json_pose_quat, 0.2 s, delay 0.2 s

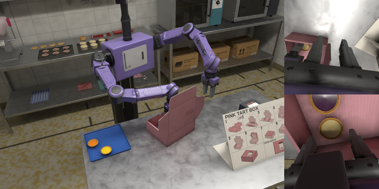R 491 12 910, 0 0 -100, -1 -100 0, 77. L 623 187 1079, 0 0 -100, 100 0 0, 38. Base. Camera 1356 -783 1838, -70 47 -54, 59 81 -7
{"right": {"position": [0.491, 0.012, 0.910], "rotation": [0.002, -1.000, 0.004, -0.002], "gripper": 0.077}, "left": {"position": [0.623, 0.187, 1.079], "rotation": [0.001, 0.706, 0.709, -0.001], "gripper": 0.038}, "base": [0.000, 0.000, 0.000]}

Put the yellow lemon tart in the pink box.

{"right": {"position": [0.490, -0.052, 0.975], "rotation": [0.001, -1.000, 0.026, 0.000]}, "left": {"rotation": [0.001, 0.705, 0.709, -0.001]}}
